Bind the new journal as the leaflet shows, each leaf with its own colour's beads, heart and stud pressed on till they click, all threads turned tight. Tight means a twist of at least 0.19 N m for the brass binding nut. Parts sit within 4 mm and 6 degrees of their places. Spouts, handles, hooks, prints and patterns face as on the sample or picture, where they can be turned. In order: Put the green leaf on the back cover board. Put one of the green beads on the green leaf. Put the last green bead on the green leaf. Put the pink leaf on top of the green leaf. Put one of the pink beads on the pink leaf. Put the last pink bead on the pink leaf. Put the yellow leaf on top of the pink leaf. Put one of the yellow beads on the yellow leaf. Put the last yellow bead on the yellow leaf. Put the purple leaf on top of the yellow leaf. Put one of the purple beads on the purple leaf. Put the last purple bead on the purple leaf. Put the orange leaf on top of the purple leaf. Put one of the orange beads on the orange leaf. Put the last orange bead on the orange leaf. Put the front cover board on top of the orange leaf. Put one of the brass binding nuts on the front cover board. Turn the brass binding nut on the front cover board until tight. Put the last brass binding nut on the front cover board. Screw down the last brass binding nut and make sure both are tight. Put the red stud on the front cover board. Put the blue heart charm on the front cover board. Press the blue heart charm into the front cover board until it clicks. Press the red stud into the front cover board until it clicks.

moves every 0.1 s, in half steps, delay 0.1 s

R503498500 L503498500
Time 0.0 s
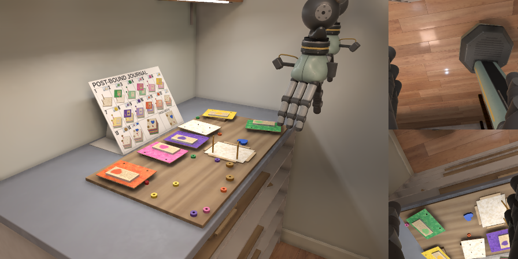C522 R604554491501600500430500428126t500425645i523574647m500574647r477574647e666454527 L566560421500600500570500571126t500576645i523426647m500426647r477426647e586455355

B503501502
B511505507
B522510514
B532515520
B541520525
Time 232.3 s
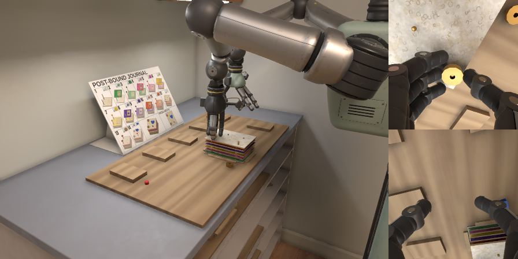C522 R542597560500600499579500438053t500464645i523603629m500534647r477603629e609496577 L517605501500600500467500406023t500521645i523485646m500480647r477485646e506504434

L500498497499606499500
L500498497499606499500t500495499m500506499
L501496499500608500500i500501499m500507498e516472510
L501498499500610500500t500493498r500501499
L501498499500608500500i500502500m500507498
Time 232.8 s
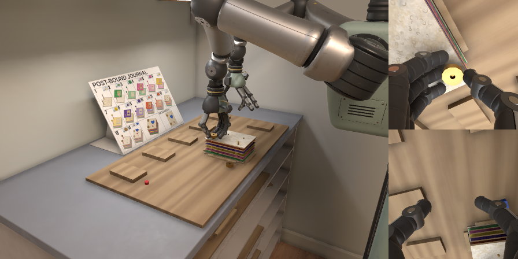C522 R542597560500600499579500438053t500464645i523603629m500534647r477603629e609496577 L517605501500600500402500478022t500520645i523486645m500480647r477485646e510496437

L501498499500608500500t500493498i500501500m500508498r500502500e518474513
L501498499500608500500r500501500
L501496499500608500500t500494498m500507498
L501498499500608500500t500495498i500499500m500506498r500499500e507494507
L501498499500608500500t500496499e499506504
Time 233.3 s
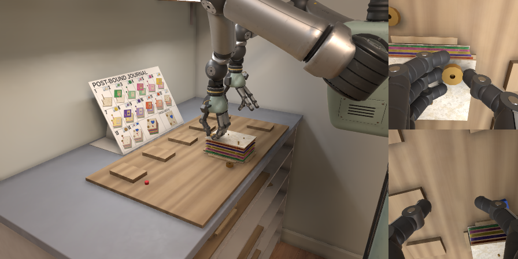C522 R542597560500600499579500438053t500464645i523603629m500534647r477603629e609495577 L517605501500600500437500578022t500520645i523487645m500480647r477486646e514490439

L501498499499608499500t500497499m500505498e500504503
L501498499500608500500r500499500e501502504
L501498499500608500500e501500504
L503498497500610500500t500496498m500506498e500502503
L503498497500610500500t500495498m500507498e501502504
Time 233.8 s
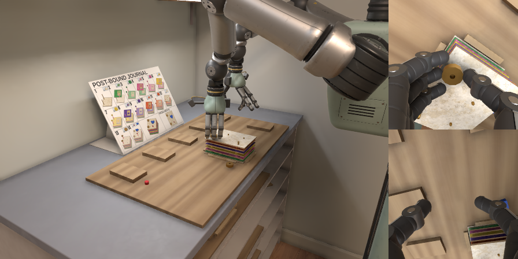C522 R542597560500600499579500438053t500464645i523603629m500534647r477603629e609495577 L517605502500600500524500597023t500520645i523486645m500480647r477485646e514490439

L501498496500608500500t500494498i500501500r500501500e497506500
L501498496500608500500t500492498i500502500m500508498r500502500
L501496496500610500500m500509498e500502503
L503496497500608500500
L501498499500608500500t500494498m500508498
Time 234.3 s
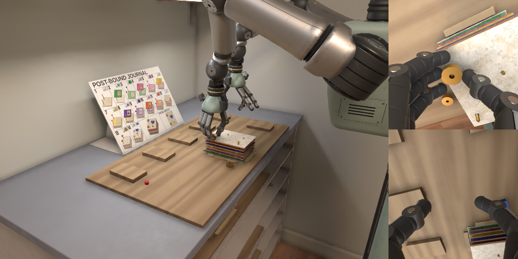C522 R542597560500600499579500438053t500464645i523603629m500534647r477603629e609495577 L517605502500600500595500530022t500519645i523488645m500480647r477486646e514489439

L500498497500608500500t500496499i500499500m500507498r500499500
L500498497500600500500t500498499
L500498497500564500500i500498501m500506499r500498501
L501498499500524500500t500498500i500498501m500505499
hold
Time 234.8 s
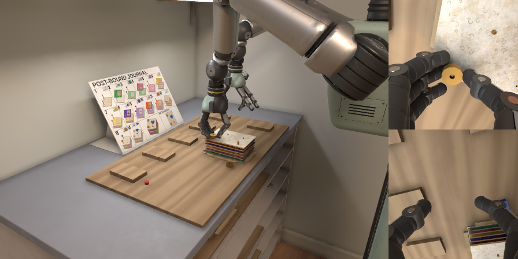C522 R542597560500600499579500438053t500464645i523603629m500534647r477603629e609495577 L517605502500600501593500462023t500520645i523486646m500480647r477485646e518485441

Lt500498500m500504499r500499500
L501498496500500500500t500499499m500503499
L501498496500504500500t500499500m500501500
Lt500500499m500499500
L501498499500492500500t500501500
L501498499500474500500i500499500m500499500r500499500
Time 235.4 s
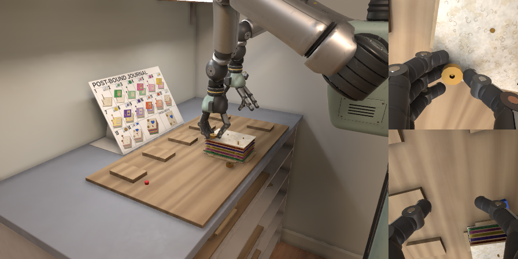C522 R542597560500600499579500438053t500464645i523603629m500534647r477603629e609495577 L517605501500600500593500463025t500521645i523486646m500478648r477484646e518485441

L500498497500442500500t500502500i500498500m500499500r500498500
L500500497500412500500t500504500i500496500m500497500r500496500
L501500496501398501500t500506500i500491500m500495499r500493500
L501498496501398501500t500504500m500497499r500493500
L503498497500398500500m500500499
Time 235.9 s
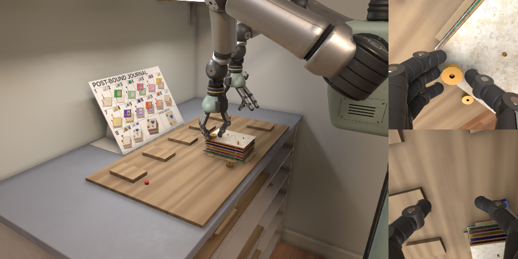C522 R542597560500600499579500438053t500464645i523603629m500534647r477603629e609495577 L517605501500600500596500529033t500525645i523480646m500475647r477479646e513491439

L501500499501396499500
L501500499503396500500
L500498497501396501500i500499500
L501498499500396500500e490524499
L501498499500396500500
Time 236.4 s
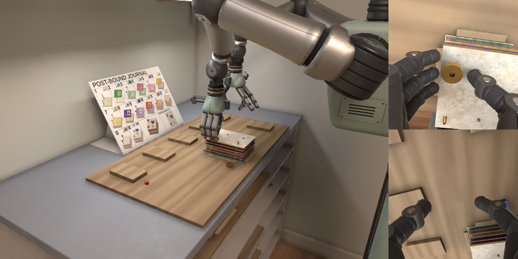C522 R542597560500600499579500438053t500464645i523603629m500534647r477603629e609495577 L517605501500600500520499598033t500526645i523476646m500475646r477475646e509498436

L501498499500396500500
L500498497500396500500
L501500496500396500500
L503500497501396501500e492522497
L501498499501398501500
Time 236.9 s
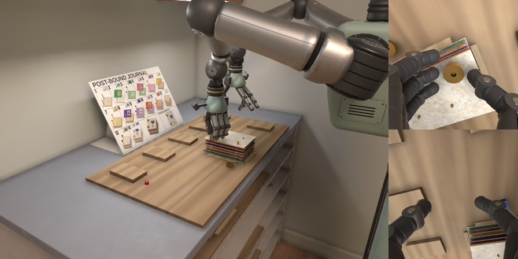C522 R542597560500600499579500438053t500464645i523603629m500534647r477603629e609496577 L517605501500600500437500577033t500526645i523475646m500475646r477475646e506505434

L501498499500396500500e497508500
L501498499500396500500e501500504
L501498499500396500500
L501500499501398501500e499502499
L501500496501398501500e501498501
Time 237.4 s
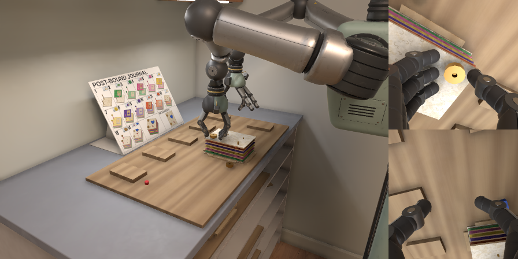C522 R542597560500600499579500438053t500464645i523603629m500534647r477603629e609496577 L517605502500600500400500490033t500526645i523475646m500475646r477475646e505507434

L501498496500396500500e501496501
L500498497501396499500e500500500
L501498499501396501500
L501498499501394501500e500502503
L500500497501396499500e501498501
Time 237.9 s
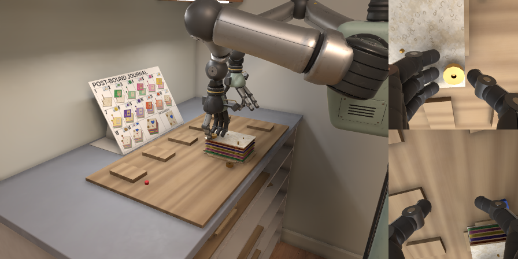C522 R542597560500600499579500438053t500464645i523603629m500534647r477603629e609495577 L517605501500600500462500408033t500526645i523475646m500475646r477475646e505507434

L500498497501398499500e501498501
L500498497500396500500e501502504
L501498499500396500500
L503500497501396501500e494520500
L501500496501402501500
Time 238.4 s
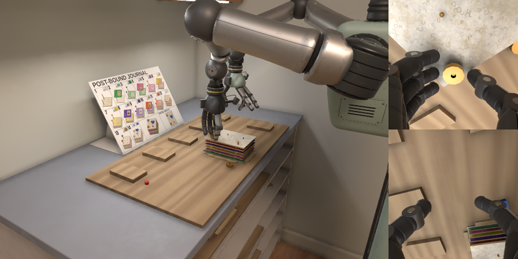C522 R542597560500600499579500438053t500464645i523603629m500534647r477603629e609495577 L517605501500600500546500411033t500526645i523475646m500475646r477475646e504508434

L501498499500440500500
L501498499500478500500
hold
L501498496
Lt500497499i500501500m500502500r500501500
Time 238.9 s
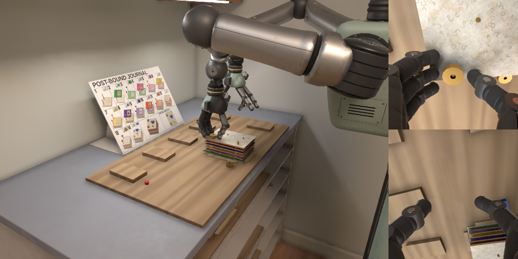C522 R542597560500600499579500438053t500464645i523603629m500534647r477603629e609495577 L517605502500600500575500434033t500526645i523475646m500475646r477475646e504510433

L500500497500502500500t500494499i500505500m500505500r500504500
L500500497500506500500
L500500497500506500500t500495500i500505500m500505500r500504500
L500498497500506500500i500504500m500504500r500504500
L501498499500506500500t500497500i500501500m500502500r500501500
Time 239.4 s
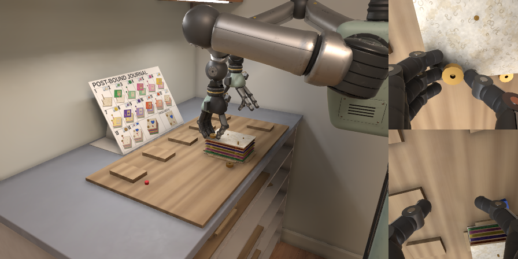C522 R542597560500600499579500438053t500464645i523603629m500534647r477603629e609495577 L517606501500600500573500432023t500521645i523481646m500480647r477479646e504510433

L503498497500512500500t500494498i500502499m500503499r500502499
L503498497500546500500t500490496i500504499m500505498r500504499
L501498499500582500500e507480504
L501498499500600500500t500491497i500504499m500507498r500504499
L501498499499604499500m500509497
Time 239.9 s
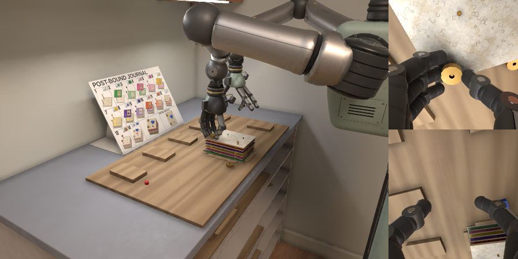C522 R542597560500600499579500438053t500464645i523603629m500534647r477603629e609496577 L517606501500600500537500407021t500518644i523485646m500480647r477484645e505506434

L501498499499604499500m500509498e511476509
L501498499500604500500
L501498499500604500500
L501498499499604499500t500493498e513476510
L503498497499604499500t500494498
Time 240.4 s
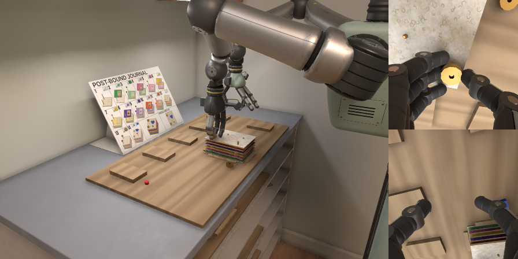C522 R542597560500600499579500438053t500464645i523603629m500534647r477603629e609496577 L517606501500600500444500417020t500518644i523487645m500480647r477486645e508500435

L503498497500604500500
L501498499500604500500t500495498i500499500m500507498r500499500e517474511
L501498496499604501500r500499501
L501498496499604501500t500495499i500499501
L500498497500604500500
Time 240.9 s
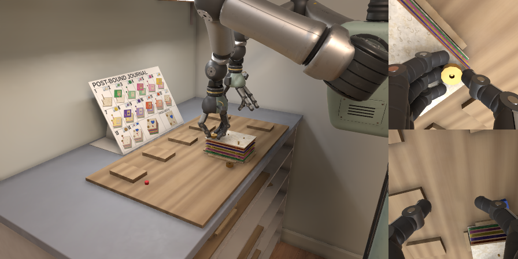C522 R542597560500600499579500438053t500464645i523603629m500534647r477603629e609496577 L517606501500600500400500501021t500519644i523486645m500480647r477485645e512493438

L501498496500602500500t500494498e507492507
L501498496500604500500t500495498m500506498
L501500496500604500500t500496499i500499500m500505499r500499500e501502504
L501498496499604501500t500497499m500504499
L501498496499602501500t500498499r500498500e497506503
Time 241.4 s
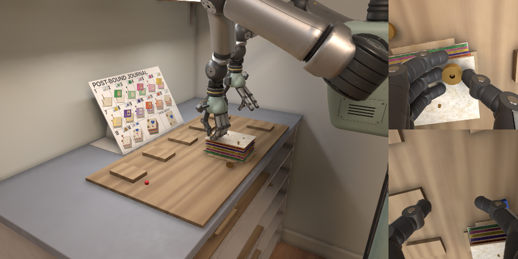C522 R542597560500600499579500438053t500464645i523603629m500534647r477603629e609496577 L517606501500600500445500584021t500519645i523485646m500480647r477484646e514490439

L500498497499602499500i500499500
L500500497499604499500t500497499e496510501
L500498497500604500500t500494499i500501500m500505499r500501500
L500498497500602500500t500492497i500502499m500507498r500503499e499504499
L500498497500602500500e497506500
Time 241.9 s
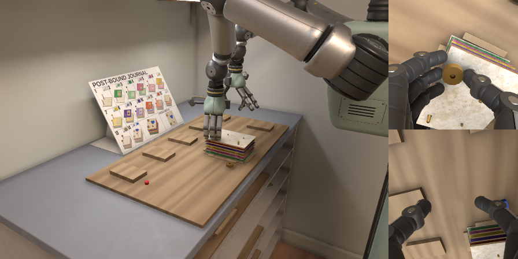C522 R542597560500600499579500438053t500464645i523603629m500534647r477603629e609496577 L517606501500600500538500592021t500520645i523484646m500481647r477483646e514491439

L499500496500604500500t500493498r500502500e494508500
L499498496500604500500t500494498e500502503
L499498496500604500500m500506498e500504503
L497498497500604500500t500495498r500499500
L499498499500604500500t500495499i500499501m500505499
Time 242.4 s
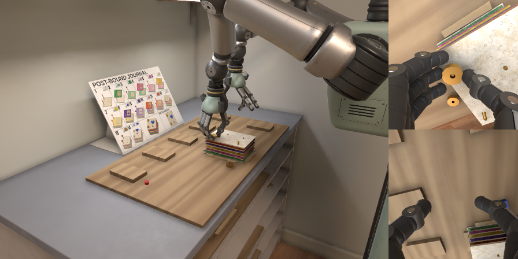C522 R542597560500600499579500438053t500464645i523603629m500534647r477603629e609496577 L517606501500600500598500520021t500519645i523486645m500481647r477485646e514490439

L500498497499596501500t500496499
L500498497500562500500
L500500497500522500500
Lm500504499r500499501
Lt500497499i500499500
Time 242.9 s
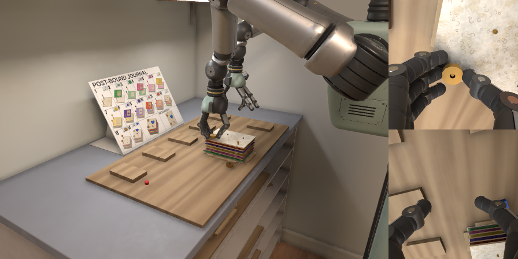C522 R542597560500600499579500438053t500464645i523603629m500534647r477603629e609496577 L517606501500600500594500465021t500519645i523485646m500481647r477484646e516487440

L500498497t500498499m500503499r500499500
L500498497500504500500t500499500i500499500m500501500r500500499
Lt500500499m500499500
L500498497500494500500t500501500
L500500497500474500500i500499500m500499500r500499500
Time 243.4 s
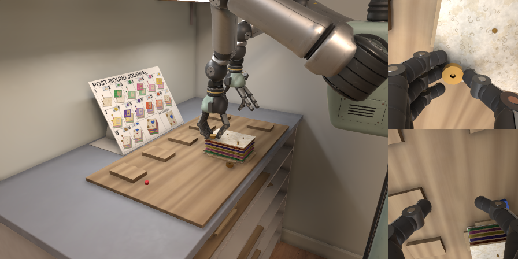C522 R542597560500600499579500438053t500464645i523603629m500534647r477603629e609496577 L517606501500600500595500468024t500521645i523484646m500480647r477484645e516487440

L501500499501440501500t500501500m500499500r500498500
L501498499503412500500t500503500i500497500m500497500r500496500
L501498496503400500500t500506500i500493500m500495500r500494501
L500498497500396500500t500506500m500496500
L503500497500396500500t500503500r500496501
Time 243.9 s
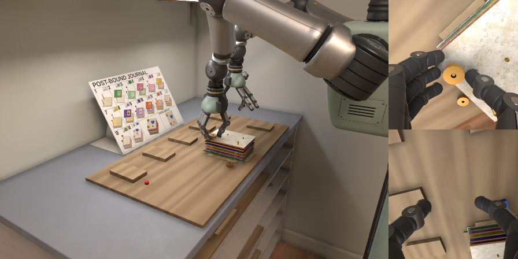C522 R542597560500600499579500438053t500464645i523603629m500534647r477603629e609496577 L517606501500600500587500550033t500526645i523478646m500475647r477478646e512493437

L503500500501398501500m500500499
L501498499501398501500i500499500r500498500
L501498496500398500500e489522497
L500498497500396500500r500499500
L501498499501396501500
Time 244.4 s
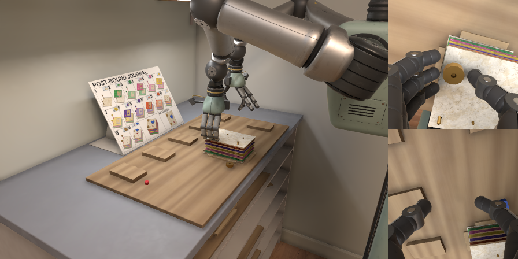C522 R542597560500600499579500438053t500464645i523603629m500534647r477603629e609495577 L517606501500600500518500598033t500527645i523476646m500476646r477476646e508500436

L503500497501394501500
L501498499501396501500
L501498499501396499500e493522499
L501498499501396499500
L500500497500396500500e500506503
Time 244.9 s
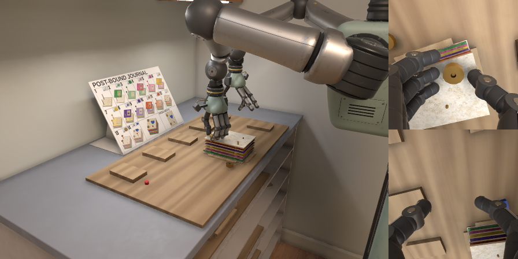C522 R542597560500600499579500438053t500464645i523603629m500534647r477603629e609496577 L517606501501600500421500561033t500527645i523476646m500476646r477476646e505506434

L501500499501396501500
L503498497501396501500e500506503
L503498497500396500500e503498506
L501498499500396500500
L501498499501398501500e503498506
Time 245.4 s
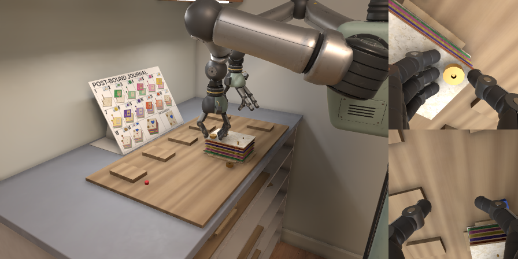C522 R542597560500600499579500438053t500464645i523603629m500534647r477603629e609495577 L517606502500600500402500478033t500527645i523476646m500476646r477476646e505507434

L500500497500396500500e501496501
L500498497500396500500e497504497
L500498497501394501500e499502499
L500498497501396501500
L503498497501396501500e501498501
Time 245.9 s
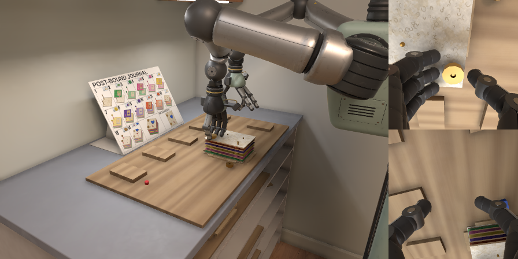C522 R542597560500600499579500438053t500464645i523603629m500534647r477603629e609495577 L516606501500600500473500404033t500527645i523476646m500476646r477476646e505507434

L503500497500396500500e501498501
L501498499500396500500e499504501
L501498499503396500500e500500500
L500498497501396501500
L501498496500404500500
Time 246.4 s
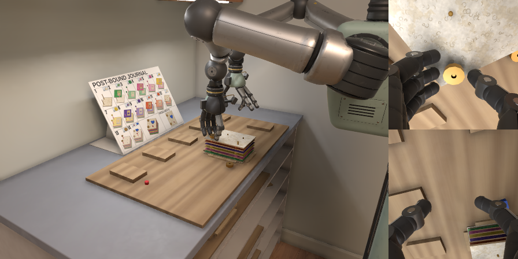C522 R542597560500600499579500438053t500464645i523603629m500534647r477603629e609496577 L517606501500600500557500418033t500527645i523476646m500476646r477476646e505507434

L500498497500440500500e496512499
hold
L501498499
hold
L503500497t500498499i500501500m500501500r500501500
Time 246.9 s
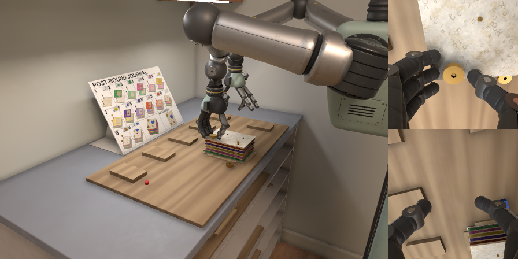C522 R542597560500600499579500438053t500464645i523603629m500534647r477603629e609495577 L517606501500600500577500436033t500527645i523476646m500476646r477476646e504509434

Lt500494499i500504500m500504500r500504500
L503500497500504500500t500495500
L503500497500506500500t500496500i500504500m500504500r500504500
L503500497500506500500t500496500i500504500m500504500r500504500
L501498499501506501500t500498499i500501500m500501500r500501500
L501498499500512500500t500494498i500501499m500503499r500502499
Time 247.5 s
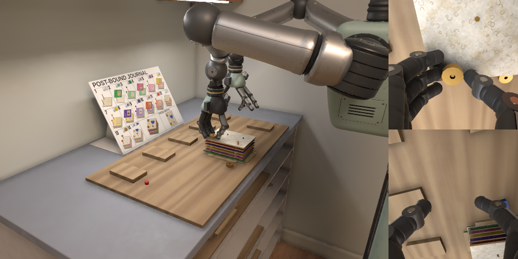C522 R542597560500600499579500438053t500464645i523603629m500534647r477603629e609495577 L517606501500600500574500433024t500521645i523481646m500479647r477481646e504509434

L501500499501546499500i500501499
L501498499501584499500t500493498i500503499m500505498r500503499e507482504
L500498497500600500500m500505499
L501498499500602500500t500493498m500506499r500503500
L500498500500604500500t500492498i500502500e511476509
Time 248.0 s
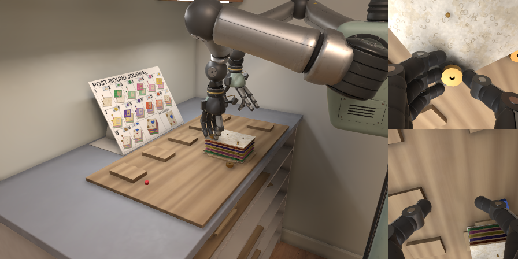C522 R542597560500600499579500438053t500464645i523603629m500534647r477603629e609496577 L517606501500600500521500402022t500519644i523484645m500480646r477484645e506504434

L500498500500604500500
L501498499500604500500t500491497i500502500m500507498r500502499
L501498499500606500500i500502500m500508498e514474511
L501498499499606499500
L501498499499604499500r500501500
